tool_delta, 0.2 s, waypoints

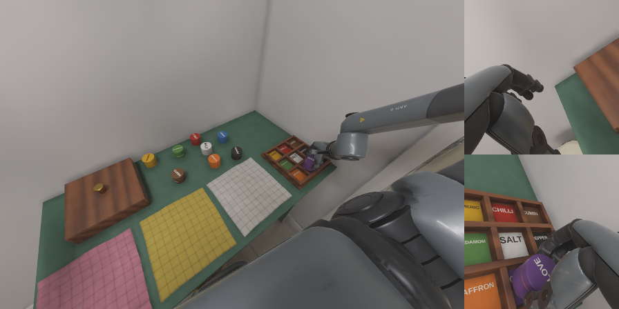R 343 516 414, 0 100 -1, 17 1 99, 44, tips 17 16 123, 26 78 125, 6 77 124, -14 43 56. L -555 319 64, 1 100 0, 66 0 -75, 96, tips 17 13 122, 29 -106 123, 6 -107 125, -18 -107 121. Base. Head -26 49. Camera 1378, 0 75 66, 100 0 0

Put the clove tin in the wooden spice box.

R500500510500500499485t502519497i499489498m500491498r500500500 L500500500500500501500 B500500499 E503500
